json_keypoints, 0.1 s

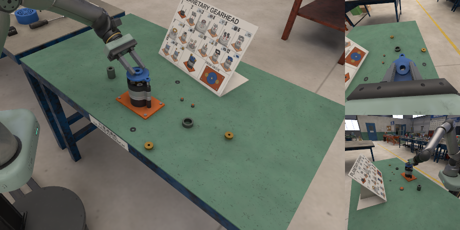R 544 136 983, 49 -67 -56, -81 -59 0, 37. Base. Camera 477 -624 1509, 18 68 -71, 97 -23 3
{"arm": {"points": [485.4, 216.8, 1049.9, 566.9, 153.0, 982.9, 520.4, 119.3, 982.9]}, "base": [0.0, 0.0, 0.000]}

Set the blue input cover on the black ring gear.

{"arm": {"points": [485.5, 217.5, 1044.4, 561.1, 149.4, 977.4, 526.5, 124.3, 977.4]}, "base": [-0.1, 0.0, 0.000]}
